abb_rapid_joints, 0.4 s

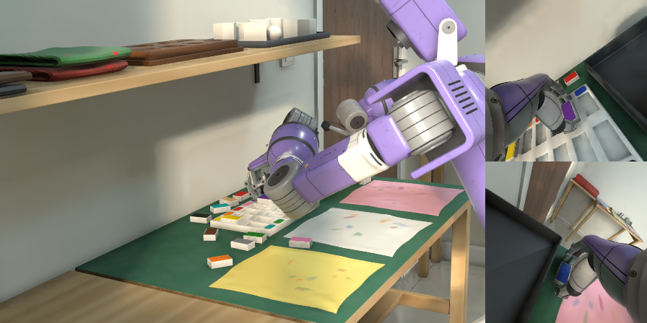R joints 125 66 -109 110 -121 100 -43, 467 -399 18, 0 1 -100, -2 -100 -1, 57, tips 15 11 125, 24 83 125, 6 83 125, -10 41 66. L joints 90 5 -61 89 19 -96 63, 582 -62 31, 0 0 -100, -100 -5 0, 42, tips 15 -18 124, 23 -74 125, 7 -74 125, -10 -43 55. Torso joints 317. Base. Camera -378 1435 544, 55 -80 -23, -83 -56 -3
T_ROB_R: MoveAbsJ [125.3,66.2,-108.6,109.8,-120.7,100.4,-43.4], vmax, fine, tool0;
T_ROB_R: g_MoveTo 57.4;
T_ROB_R: Set_thumb [14.7,10.6,124.6];
T_ROB_R: Set_index [23.6,82.7,125.2];
T_ROB_R: Set_middle [6.0,83.3,125.0];
T_ROB_R: Set_ring [-9.9,40.6,65.7];
T_ROB_L: MoveAbsJ [90.1,5.3,-61.1,89.2,18.8,-95.5,63.0], vmax, fine, tool0;
T_ROB_L: g_MoveTo 41.5;
T_ROB_L: Set_thumb [15.4,-17.5,124.3];
T_ROB_L: Set_index [23.5,-74.0,125.4];
T_ROB_L: Set_middle [6.9,-74.0,125.5];
T_ROB_L: Set_ring [-9.9,-43.2,55.4];
Set_torso [316.8];
Set_base [0.0,0.0,0.0];

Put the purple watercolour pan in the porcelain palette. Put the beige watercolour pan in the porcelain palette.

T_ROB_R: g_MoveTo 43.6;
T_ROB_R: Set_thumb [14.8,18.4,124.7];
T_ROB_R: Set_index [23.6,74.3,125.2];
T_ROB_R: Set_middle [5.9,74.0,125.1];
T_ROB_R: Set_ring [-9.9,40.6,65.8];
T_ROB_L: MoveAbsJ [90.1,5.2,-61.1,89.1,18.8,-95.4,62.9], vmax, fine, tool0;
T_ROB_L: g_MoveTo 44.6;
T_ROB_L: Set_thumb [15.2,-15.4,124.3];
T_ROB_L: Set_index [23.7,-76.1,125.2];
T_ROB_L: Set_middle [6.9,-76.1,125.3];
T_ROB_L: Set_ring [-9.9,-43.2,55.3];
